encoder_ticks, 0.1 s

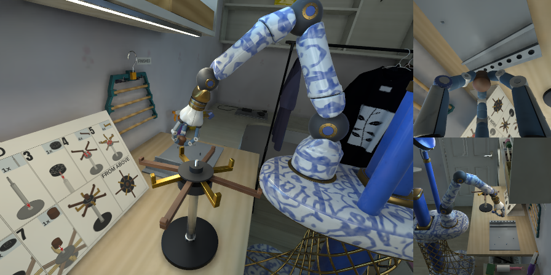R joints 12 22 26 115 -29 30 -83, 542 63 996, 33 -2 -95, -42 89 -16, 25, tips 0 -21 146, 18 10 146, -18 10 146. Torso joints 572. Base. Camera 278 676 1316, 24 -88 -41, -95 -30 9
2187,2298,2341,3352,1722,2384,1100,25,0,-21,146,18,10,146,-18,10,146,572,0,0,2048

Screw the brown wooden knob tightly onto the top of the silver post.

2164,2222,2389,3415,1703,2365,1051,11,0,-11,141,5,1,140,-6,4,140,572,0,0,2048
